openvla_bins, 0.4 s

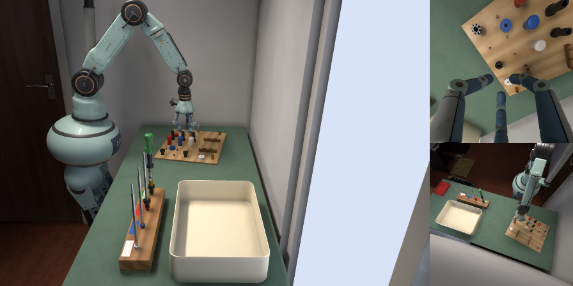R -143 -69 1650, -2 92 40, 93 -13 34, 34, tips 0 -25 147, 22 12 146, -21 12 147. Base. Camera 776, 3 -91 -41

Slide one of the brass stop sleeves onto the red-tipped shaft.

170 118 194 127 128 130 60 128 128 128 128 128 128 128 128 128 128 128 128
